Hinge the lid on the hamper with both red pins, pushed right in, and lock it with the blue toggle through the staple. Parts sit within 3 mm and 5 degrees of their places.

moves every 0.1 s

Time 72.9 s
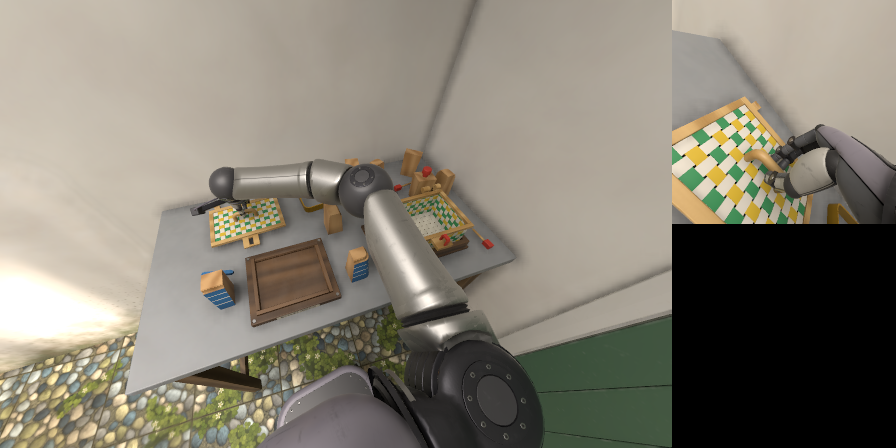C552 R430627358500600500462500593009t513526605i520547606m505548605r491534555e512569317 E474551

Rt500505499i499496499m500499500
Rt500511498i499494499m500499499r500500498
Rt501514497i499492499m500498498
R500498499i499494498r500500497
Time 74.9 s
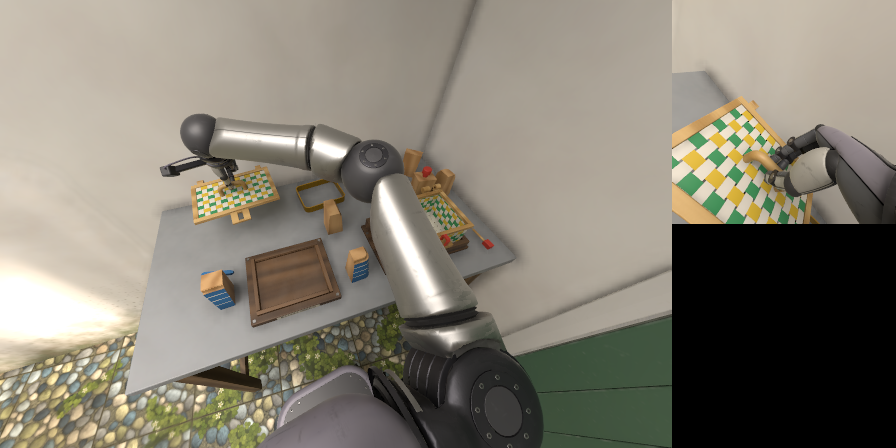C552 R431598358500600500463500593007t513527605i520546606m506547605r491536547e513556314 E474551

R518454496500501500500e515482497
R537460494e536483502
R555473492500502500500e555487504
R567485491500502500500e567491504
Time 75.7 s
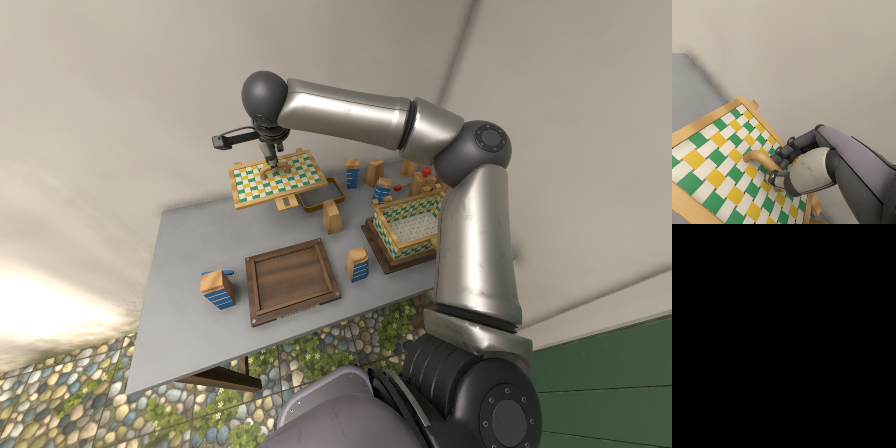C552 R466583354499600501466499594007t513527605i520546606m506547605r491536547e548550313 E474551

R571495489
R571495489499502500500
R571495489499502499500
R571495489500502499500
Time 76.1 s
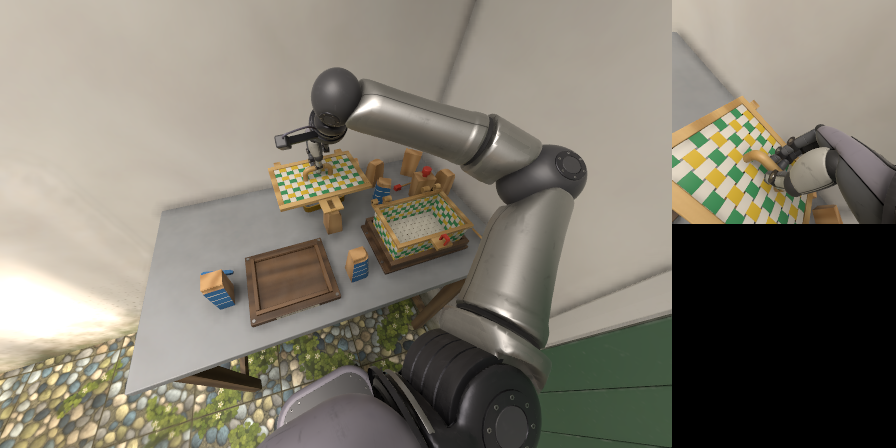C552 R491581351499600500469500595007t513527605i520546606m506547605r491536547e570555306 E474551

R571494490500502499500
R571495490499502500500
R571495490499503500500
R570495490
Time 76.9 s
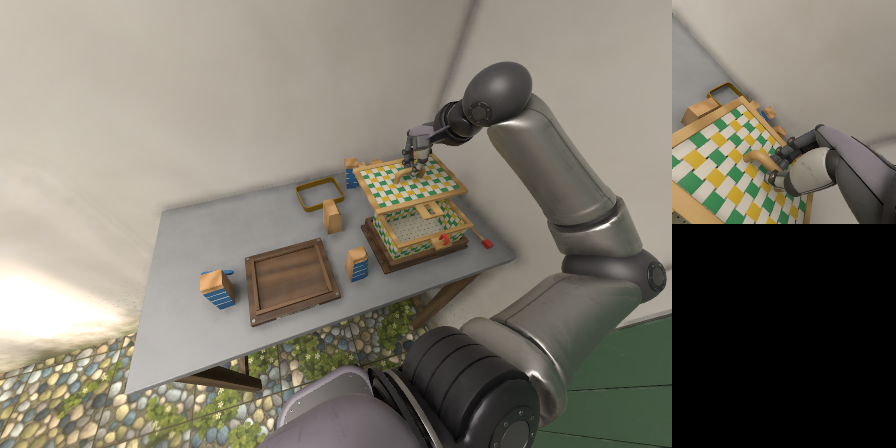C552 R542578345499600500473500596007t513526605i520546606m506547605r491536547e595577284 E474551

R545515494
R526522496t503512496m499497498e508520478
R511523498
R502515499
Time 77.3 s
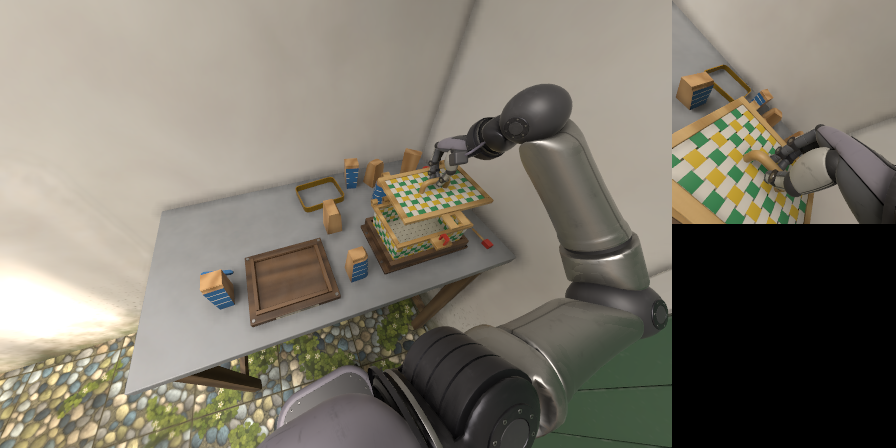C552 R554584344500600499474501597007t513527605i520546606m505548605r491536547e598585276 E474551

R499507500
hold
hold
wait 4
R498499501
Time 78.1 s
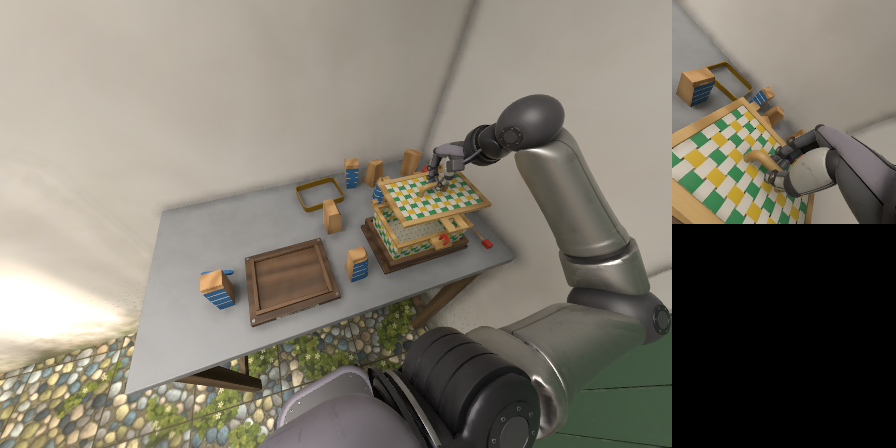C552 R554586344500600499475501597007t513527605i520546606m505548605r491536547e599586275 E474551

hold
hold
hold
hold
R499510499500499501500
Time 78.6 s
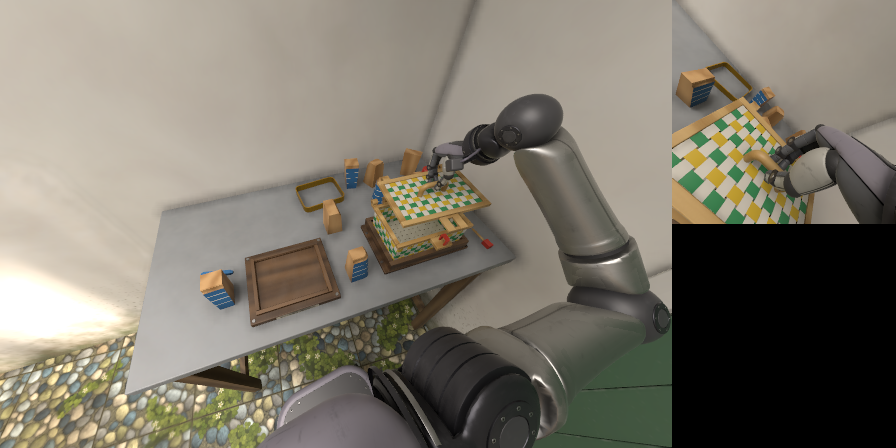C552 R554586344500600499475501597007t513527605i520546606m505548605r491536547e598586275 E474551

R500520499499498502500
R500526499499497502500
R500524500499497502500
R499516500t502511497i498492497m500498500
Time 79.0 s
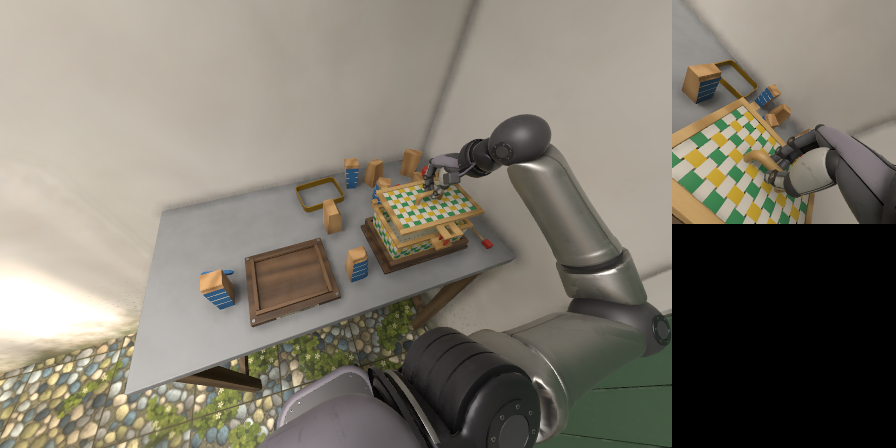C552 R554594344498600498472501596007t513527605i520546606m505548605r491536547e599589272 E474551

hold
hold
hold
Rm500496498
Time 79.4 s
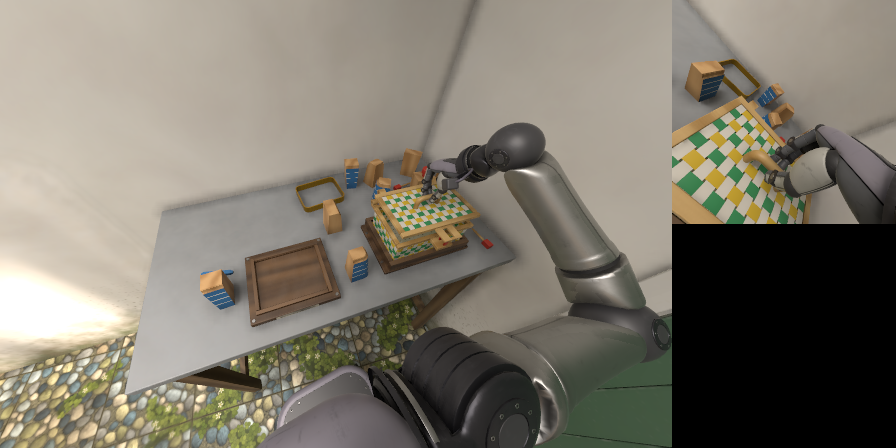C552 R554596344497600498471501596008t513527605i520546606m505548606r491536547e599590271 E474551

R499499500500500499500
R499501500501501498500
R499503499503501496500
R499507499
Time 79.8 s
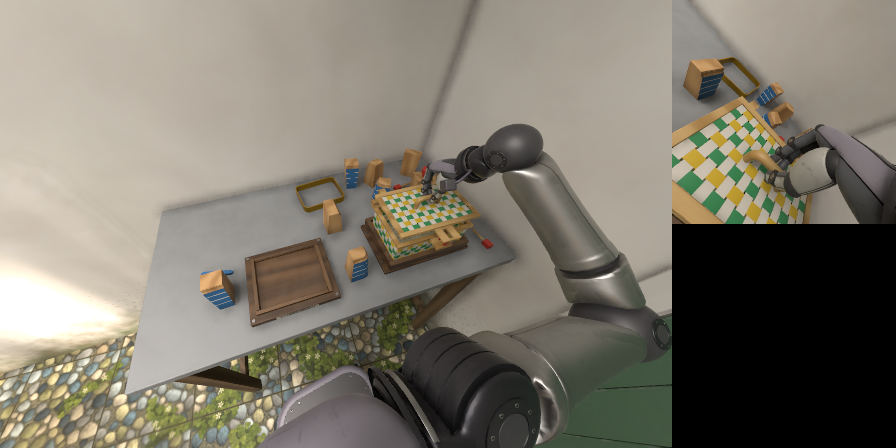C552 R554596344499600499472501596008t513527605i520546606m505548605r491536547e599590270 E474551

R499509499502501497500
R499511500
R499512500
R499513499
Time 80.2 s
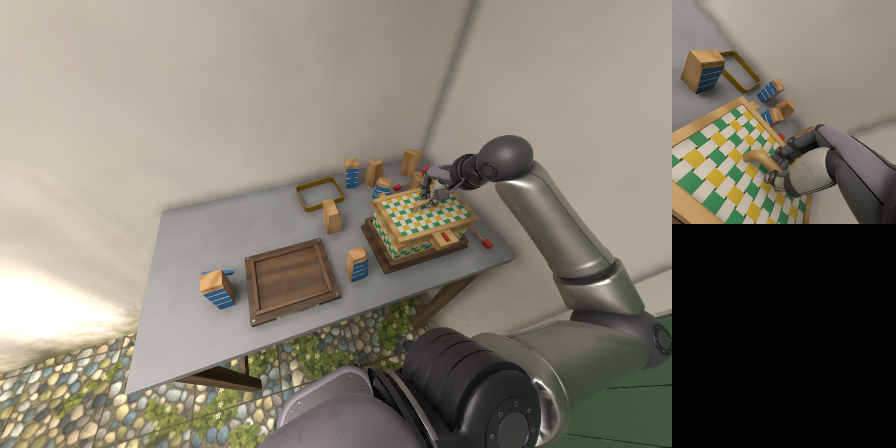C552 R554600344502600501473500596008t513527605i520546606m505548605r491536547e600591269 E474551

R499512499
R499509499
R499504500
hold
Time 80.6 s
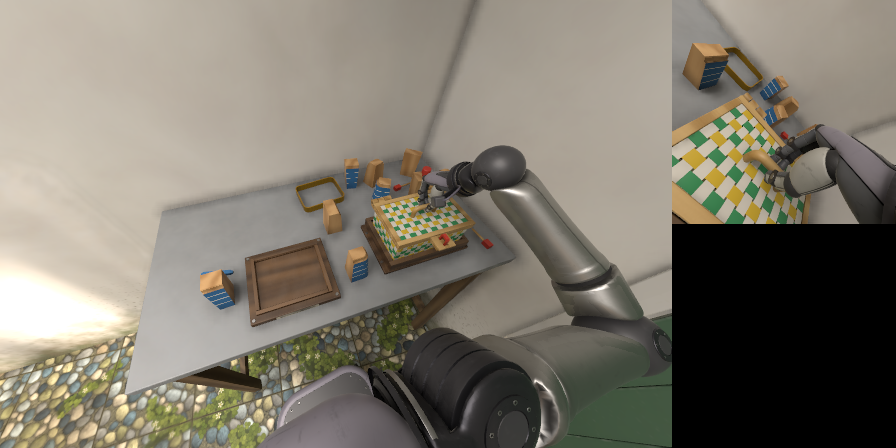C552 R554604344502600501473500596008t513527605i520546606m505548605r491536547e600593267 E474551

hold
Rt501506498i499496498m500499499
Rt500501500i500499500m500499500
Rt500498500i500502500m500502500
Rt500497500i500503500m500503500
Rt500496500i500504500m500504500
Rt500493500i500511500m500508500r500499502
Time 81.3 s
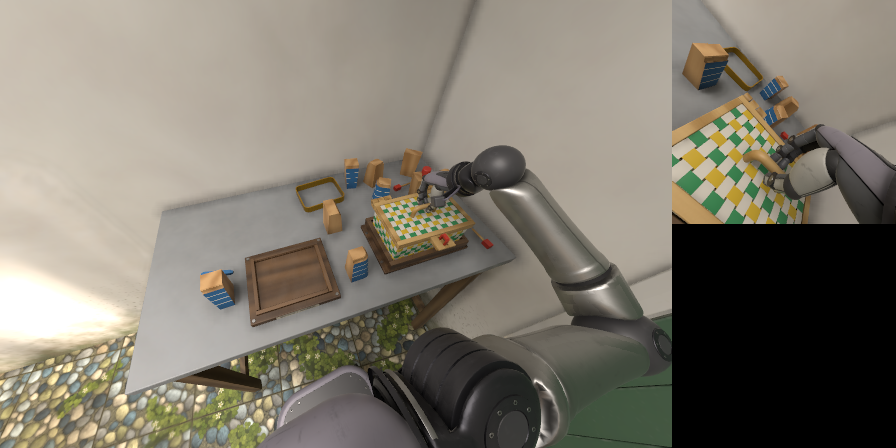C552 R554604344502600501473500596014t513523605i520549606m505550605r491536547e600593267 E474551

Rt500493500i500512500m500510500r500499504
Rt500496500r500498505
Rr500499505
Rr500499504
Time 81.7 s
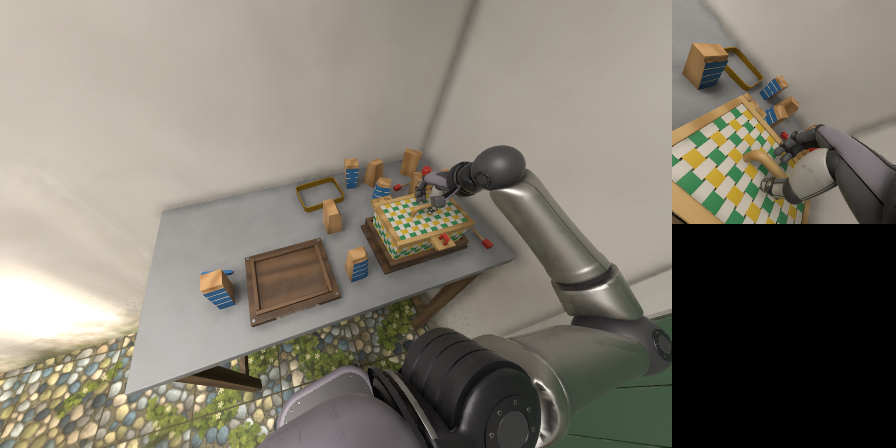C552 R554604344502600501473500596030t513518605i520560606m505560605r491534552e600593267 E474551

Rr500500503
hold
Rr500500501
hold
R499494500
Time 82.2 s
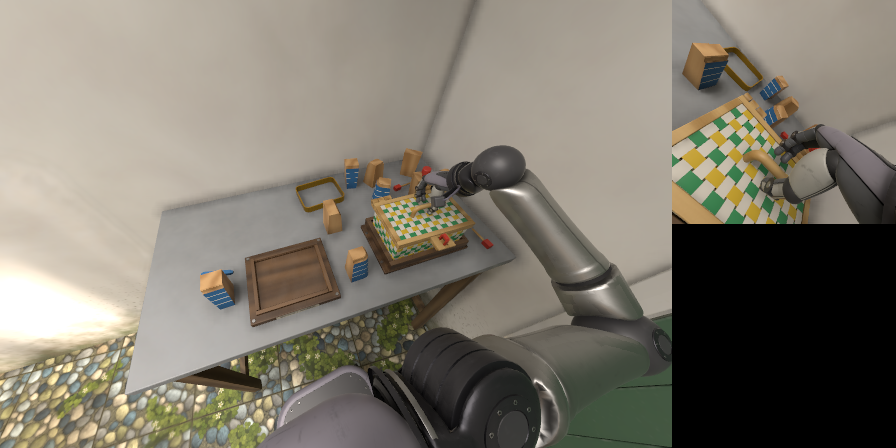C552 R554604344502600501473500596030t513518605i520561606m505560605r491534555e600593267 E474551

R499484500
R499469500
R499454500
R504445501500503500500
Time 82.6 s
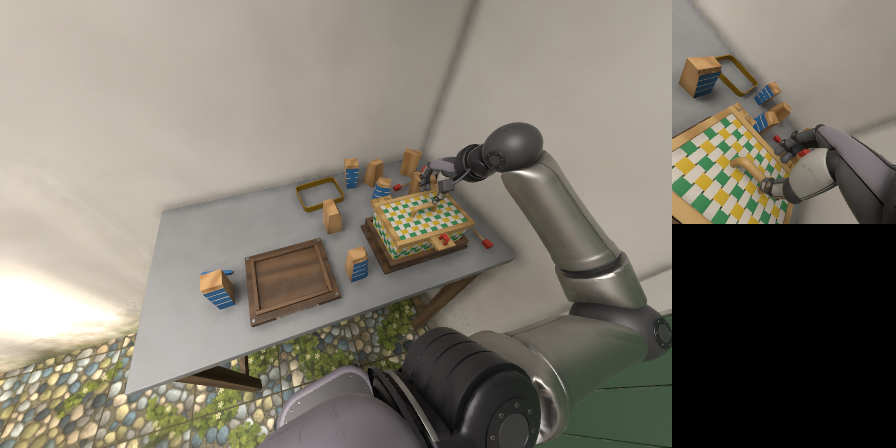C552 R554592344502600501473499596030t513518605i520561606m505560605r491534555e599590271 E474551

R514443503500509500500
R528459507500518500500
R542487510500527501500
R551515512500533501500
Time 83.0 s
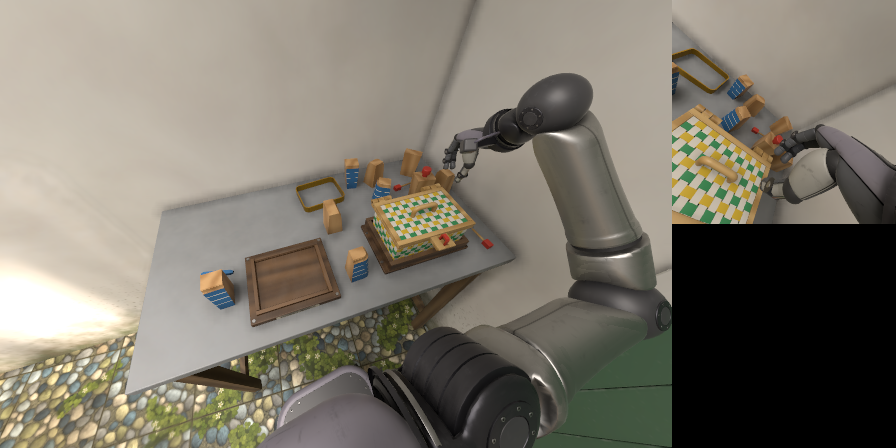C552 R565581347501600500496500600030t513518605i520561606m505560605r491534555e598584276 E474551

R555533511500536501500
R553541508500536500500
R550545503500537500500
R546546496501537500500
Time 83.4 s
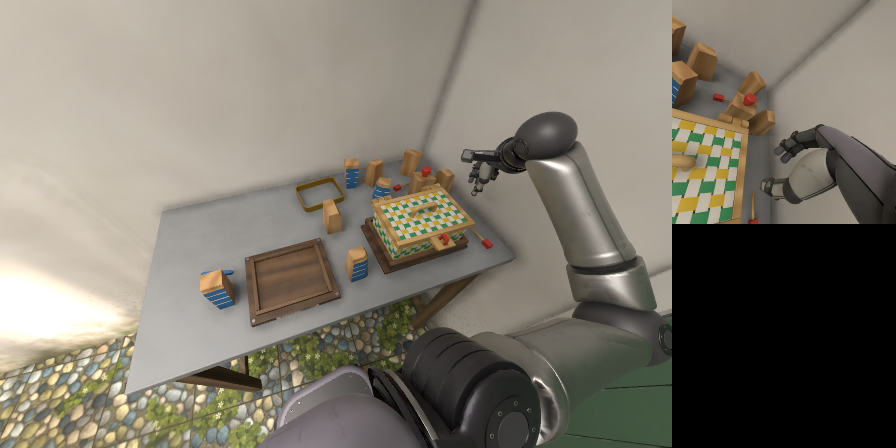C552 R583595350499600500539500592030t513518605i520561606m505560605r491534555e600590270 E474551

R543546490501537500500
R539546483501537500500
R535546477501537501500
R531545474501536501500e499516476
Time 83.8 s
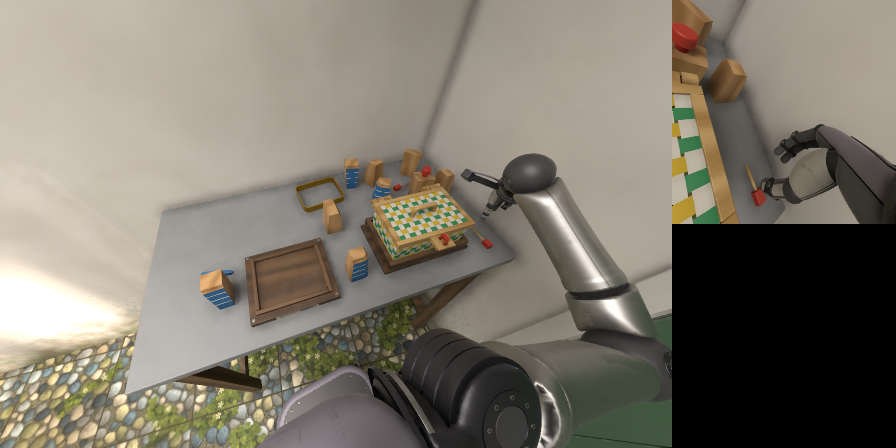C552 R598612344499600502576500565030t513518605i520561606m505560605r491534555e601595261 E474551

R529543473501534500500e498515479
R523538477500528500500e498511484
R515531484500519500500e498508489
R507521492500510500500
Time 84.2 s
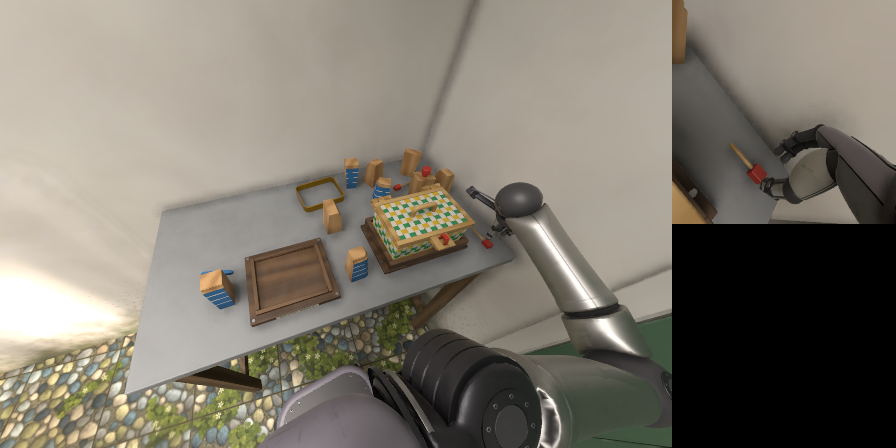C552 R605625337499600502592500539030t513518605i520561606m505560605r491534555e600599254 E474551

R502510497
hold
hold
hold
R499509500
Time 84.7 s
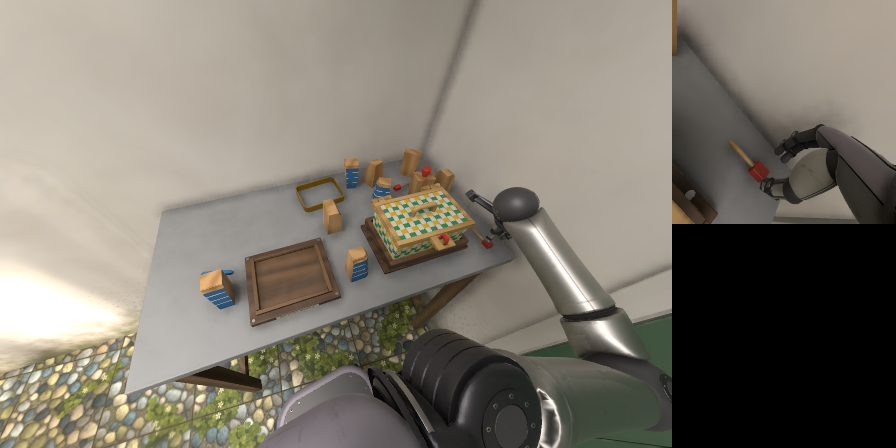C552 R606627336499600503593500537030t513518605i520561606m505560605r491534555e600600253 E474551

R499517500
R499522499
R499519500
R499513500
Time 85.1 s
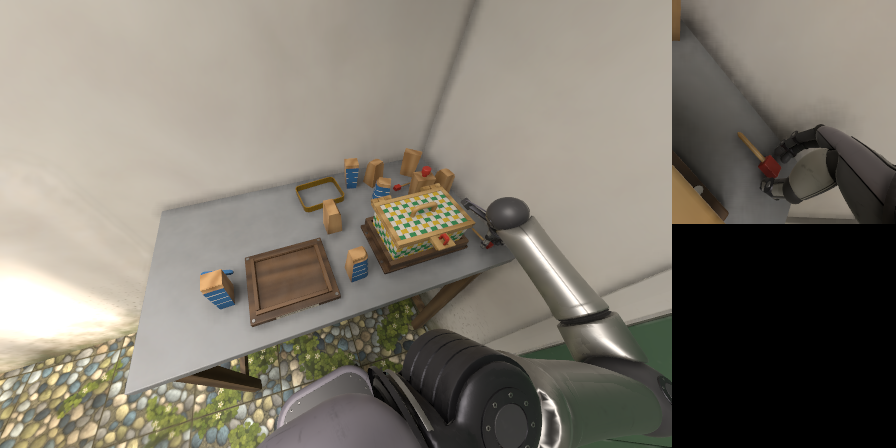C552 R606634336499600502593500537030t513518605i520561606m505560605r491534555e600600252 E474551

hold
hold
Rt500506500i500494500m500495500
Rt500507500i500493500
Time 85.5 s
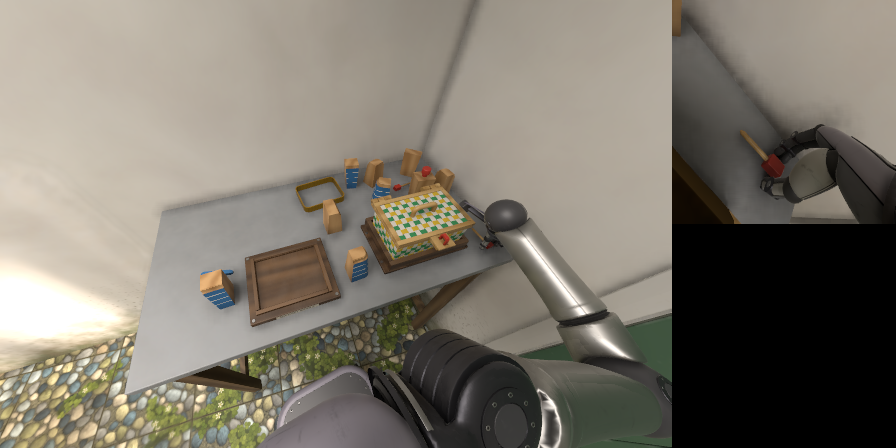C552 R606635336499600502593500537026t513520605i520559606m505558606r491534555e600601252 E474551

Ri500493500m500494500
Rt500506499i500492499m500494499
Rt500506500i500493500m500494500
Rt500506500i500493500m500495500
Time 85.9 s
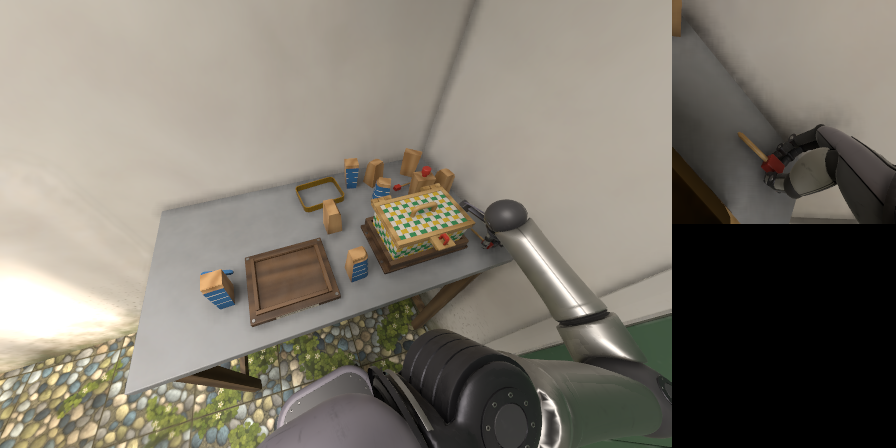C552 R606635336499600502593500537013t513525605i521551606m505552606r491534555e600601252 E474551

Rt500501500i499498500m499500500
Rt500506497i499497498m500499498
Rt501510496i498495497m500497497r500500498
Rt501513496m500495498
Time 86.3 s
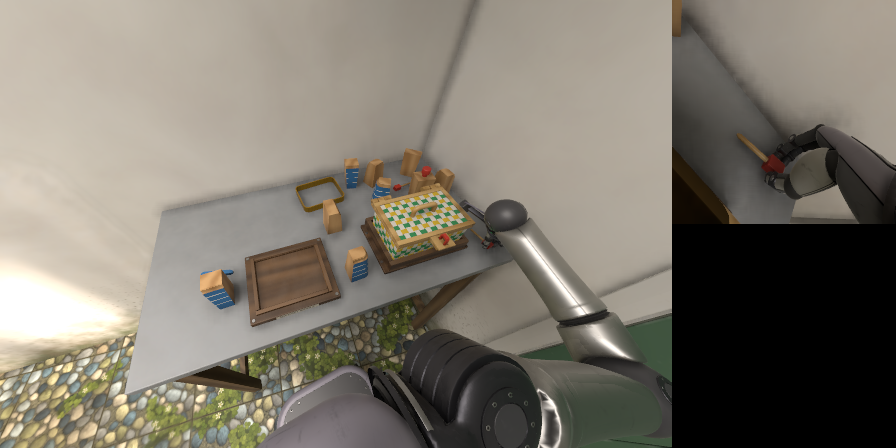C552 R606635336499600502593500537012t512526604i520550605m505552604r491534554e600601252 E474551

R499498500i499494498r500500497
R499492500
R499483500t502511497r500500498
R499474500r500500498
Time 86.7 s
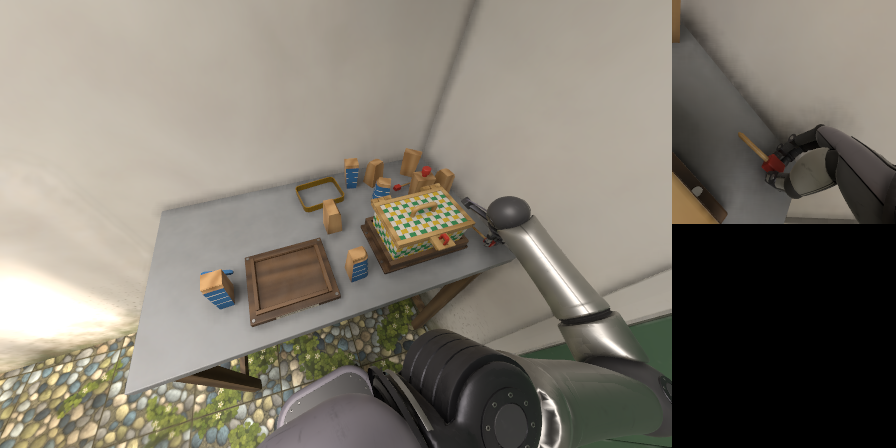C552 R606631336499600502593500537012t512527604i520551605m505552605r491534552e600600252 E474551

R500468500
R499470500r500500498e503488506
R499476500e503488505
R499485500r500501498
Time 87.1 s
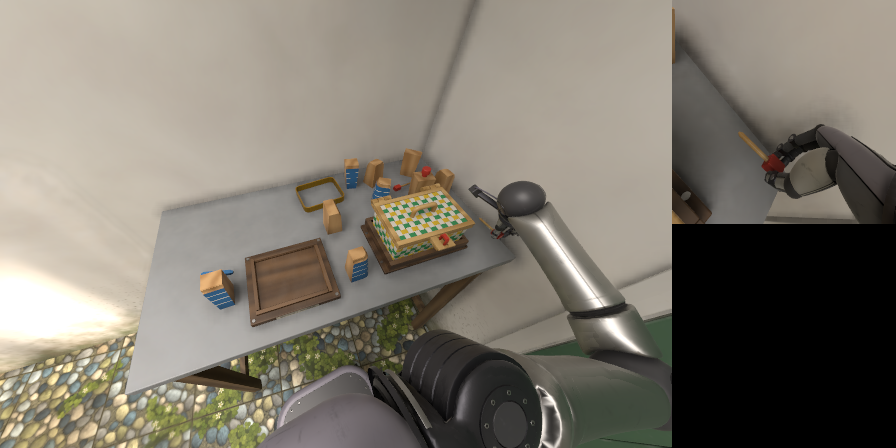C552 R606622336499600502593500537012t513527604i520551605m505552605r491534550e601597254 E474551

R499493500
hold
Rr500501499
hold
R499497500
R499488500
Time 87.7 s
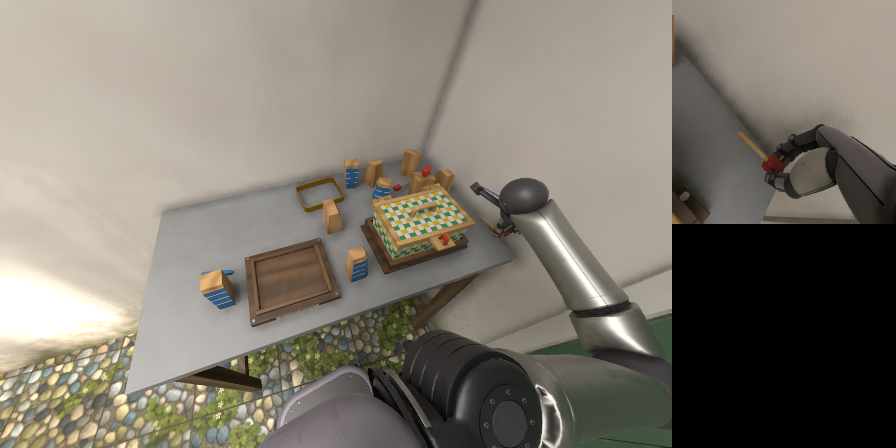C552 R606621336499600502593500537012t513527604i520551605m505552605r491535548e601596254 E474551

R498476501500499500500e502490506
R494464508500492500500e503484510
R488458516500483499500
R482463525500473499500
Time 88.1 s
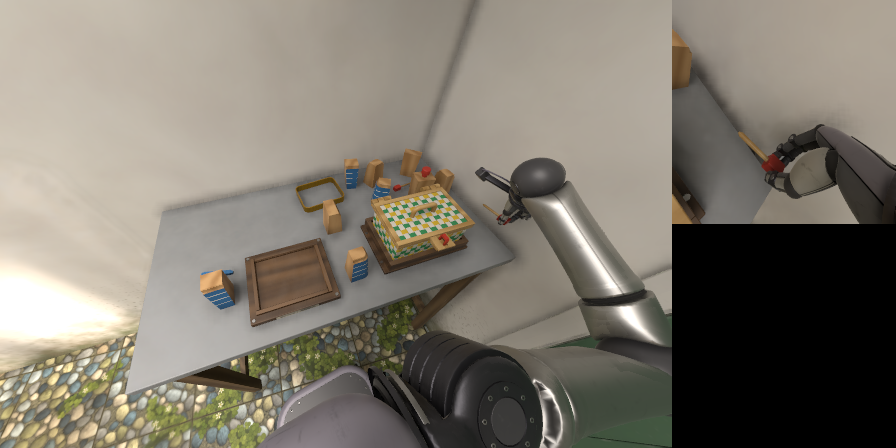C552 R604609340499600502588500548012t513527604i520551605m505552605r491535548e602593257 E474551

R478473531500466500500
R477482535500462500500
R478487537501461500500
R480489537501461500500e497496520
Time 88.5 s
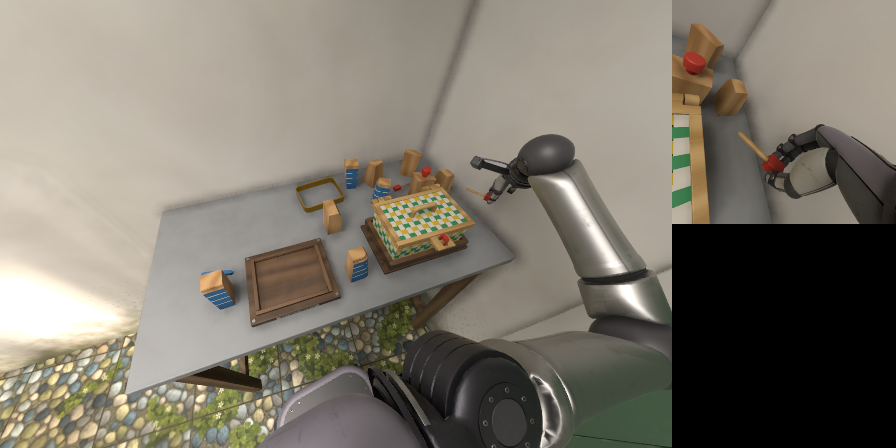C552 R596603352498600501557500582012t513527604i520551605m505552605r491535548e601589264 E474551

R482491537501461500500
R486493538501461500500
R489494539501461500500
R491496539501461500500
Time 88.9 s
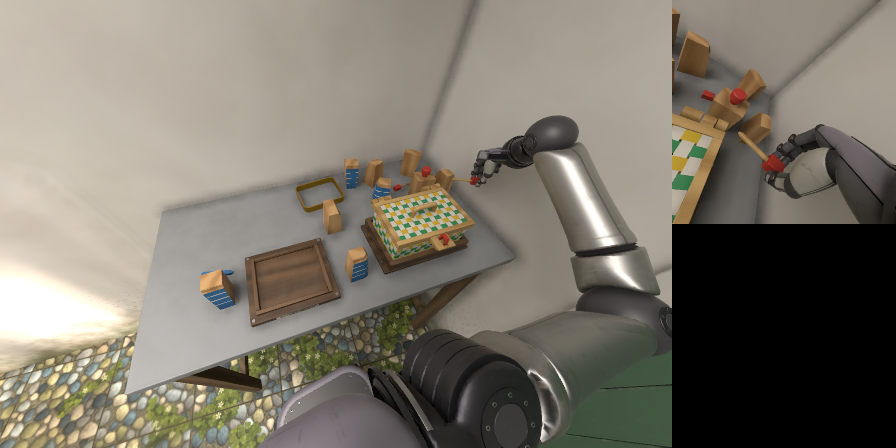C552 R591601365497600500513500599012t513527604i520551605m505552605r491535548e600586272 E474551

R492500538501462500500
R494512532501468500500
R496523524501476500500
R498529513501486500500
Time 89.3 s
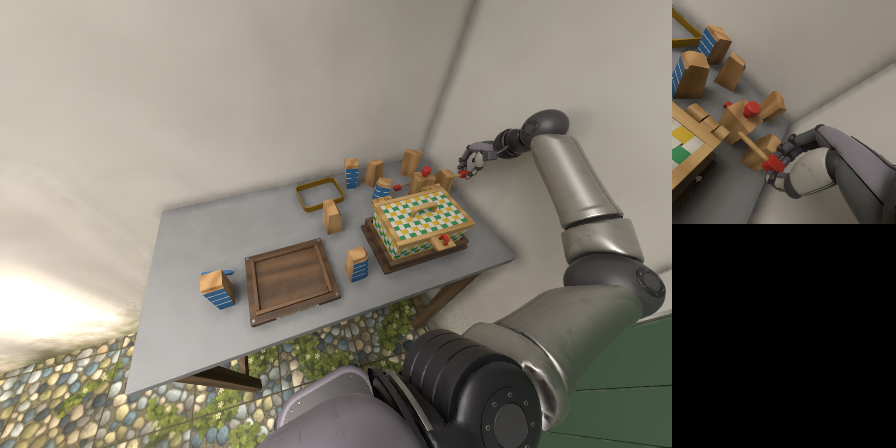C552 R589605376497600499477500597012t513527604i520551605m505552605r491535548e596580281 E474551

R499527505
R499518500
hold
hold
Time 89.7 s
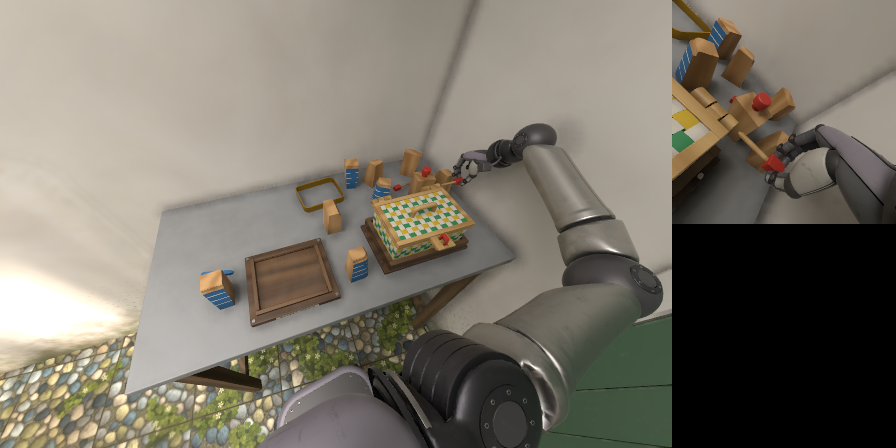C552 R589612376497600500474499596012t513527604i520551605m505552605r491535548e596581282 E474551

hold
hold
R497499499500500499500
R495499498
R493499498
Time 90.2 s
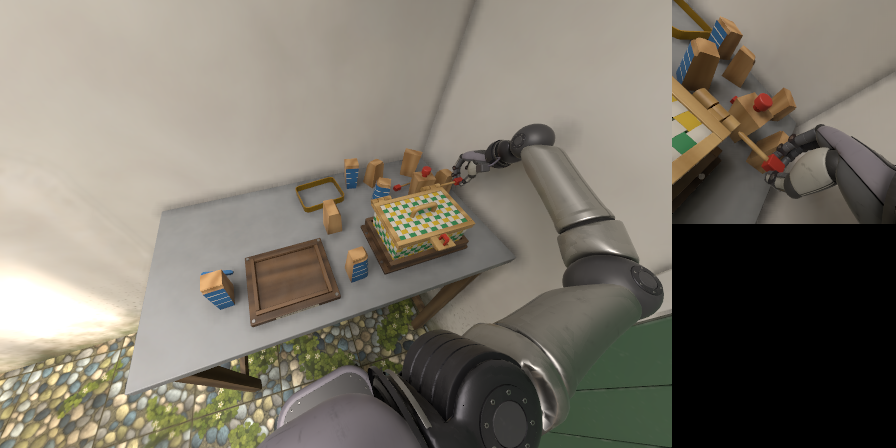C552 R588612376497600500474499596012t513527604i520551605m505552605r491535548e596581281 E474551

R492499497500500499500
R491499497
R492499497
R494499498
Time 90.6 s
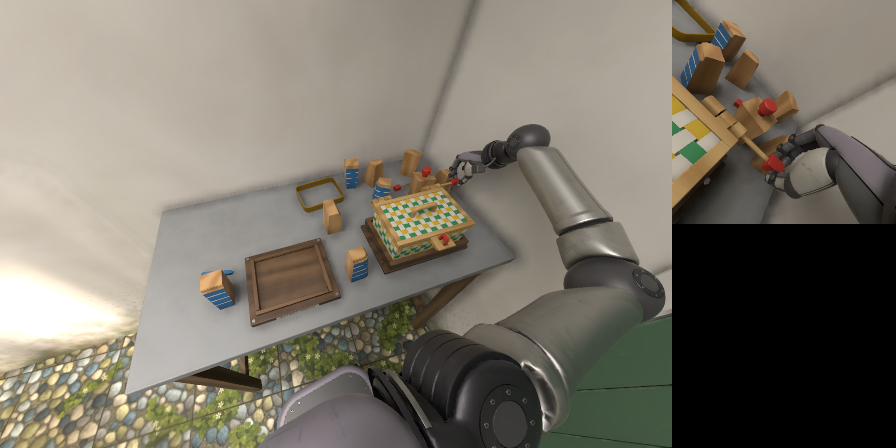C552 R586611375498600500474499596012t513527604i520551605m505552605r491535548e597581281 E474551

hold
hold
hold
R496499498
R493499497499500500500
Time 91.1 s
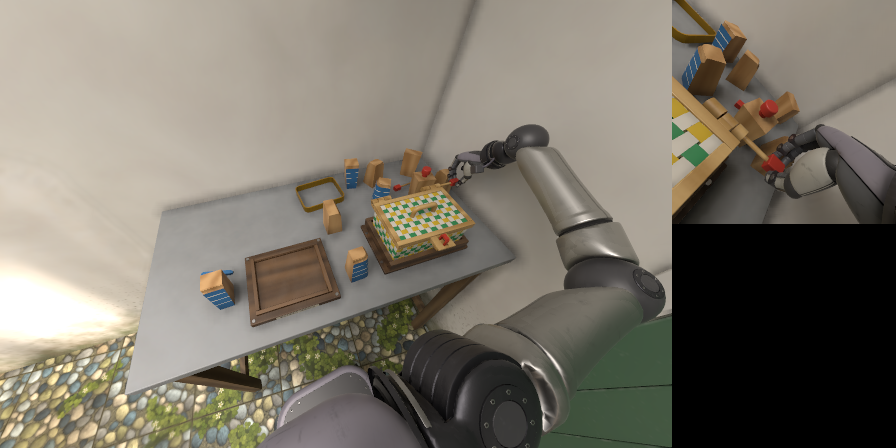C552 R585611375498600500474500596012t513527604i520551605m505552605r491535548e597581280 E474551

R490499497
R489499497
R488500496
R487500495
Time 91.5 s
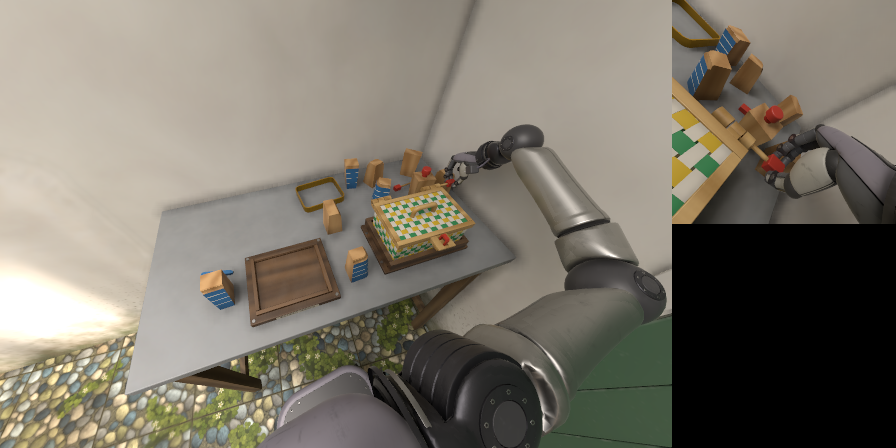C552 R582611374498600499474500597012t513527604i520551605m505552605r491535548e597582280 E474551

R487499495
R486499495
R487500496
R488500496499500501500
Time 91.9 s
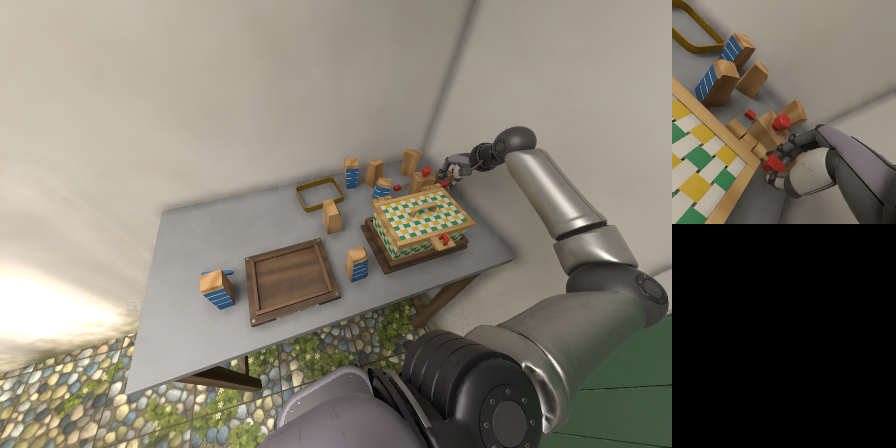C552 R577612372498600499474500597012t513527604i520551605m505552605r491535548e597582279 E474551

R492501497499500503500
R496502498498500504500
hold
hold
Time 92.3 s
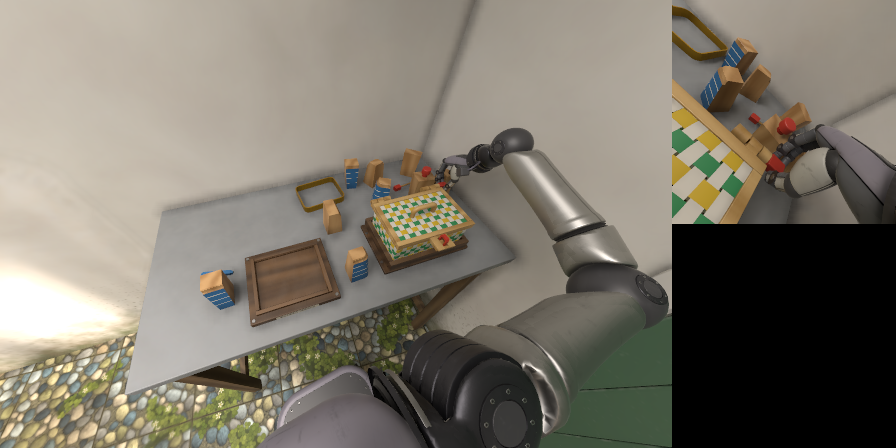C552 R575612372495600497474501596012t513527604i520551605m505552605r491535548e597582279 E474551

R499500500500500501500
hold
hold
Rt501508498i499495499r500501499
Rt500503499i500498499m500499499r500500499
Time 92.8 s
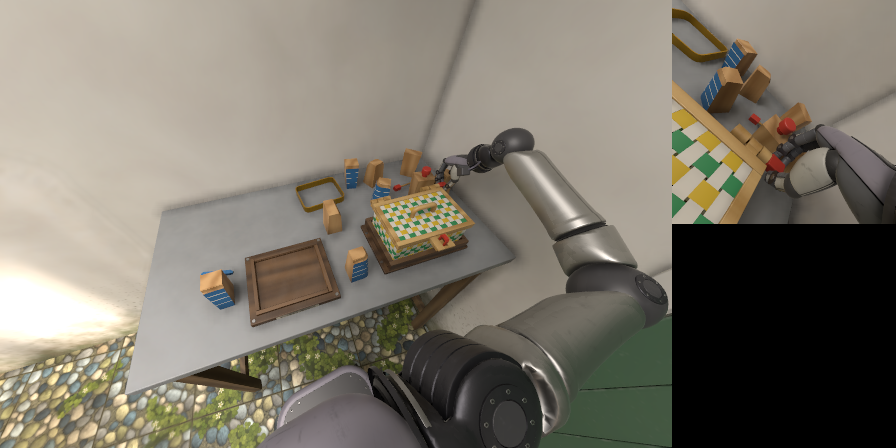C552 R575612372494600497474501596012t513527604i520551606m505552605r491536548e597582279 E474551

Rt500499500i500501500m500501500r500499500
Rt500498500i500502500m500502500r500499501
Rt500497500i500504500m500504500r500500501
Rt500496500i500505500m500505500
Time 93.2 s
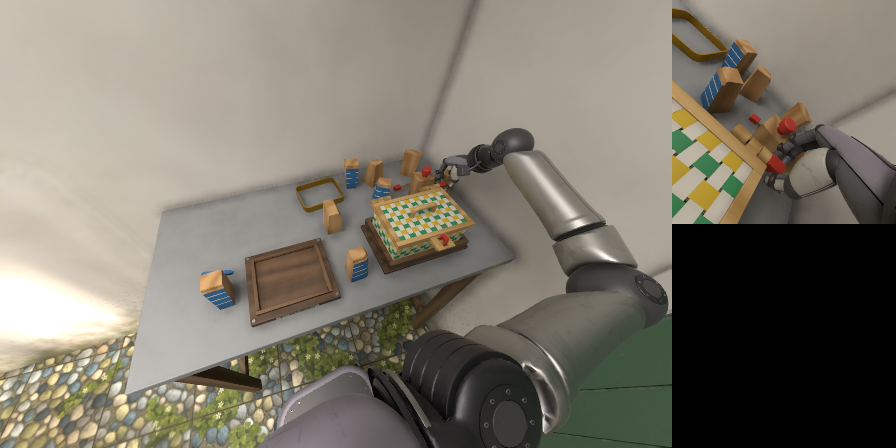C552 R575612372494600497474501596016t512524605i521553606m505554605r491535548e597582279 E474551

Rt500495500i500507500m500505500r500499503
Rr500499505
Ri499503500r500498505
Rr500500505
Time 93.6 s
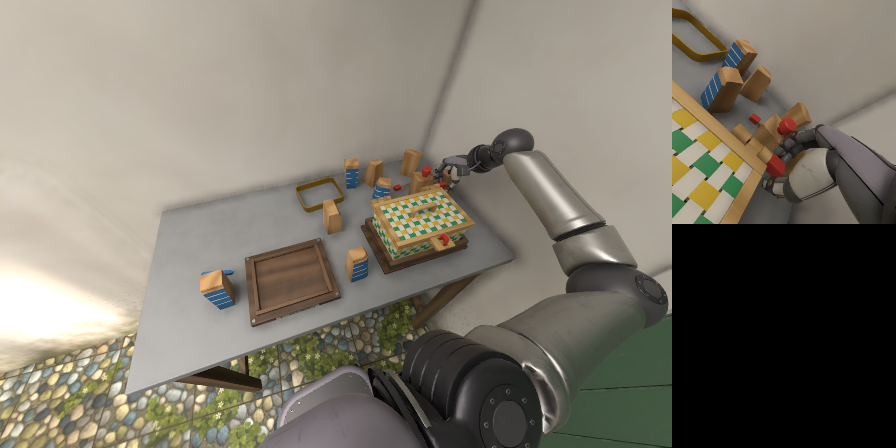C552 R575612372494600497474501596026t512520605i520559606m505559605r491534552e597582279 E474551

R499497500r500500503
R499489500
R496480502499499499500i500499500
R484475513496496497500
